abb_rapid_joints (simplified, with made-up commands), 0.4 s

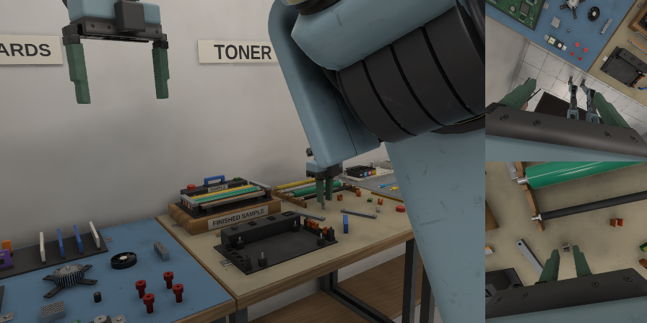R joints 98 58 -99 92 -97 71 49, 494 -378 39, 0 0 -100, -24 -97 0, 26. L joints -3 139 36 107 133 -80 38, 426 284 387, 0 0 -100, 0 -100 0, 110. Torso joints 459. Base. Camera -39 533 384, 68 -70 -21, -73 -69 -5
T_ROB_R: MoveAbsJ [98.0,58.4,-99.1,91.7,-97.3,70.9,49.1], v10, fine, tool0;
T_ROB_R: g_MoveTo 26.3;
T_ROB_L: MoveAbsJ [-3.5,139.0,35.7,106.9,132.9,-79.8,38.5], v10, fine, tool0;
T_ROB_L: g_MoveTo 110.0;
Set_torso [459.2];
Set_base [0.0,0.0,0.0];

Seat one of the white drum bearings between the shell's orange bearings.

T_ROB_R: MoveAbsJ [97.4,58.1,-99.2,91.3,-97.7,70.3,49.4], v10, fine, tool0;
Set_base [0.1,-0.2,0.0];
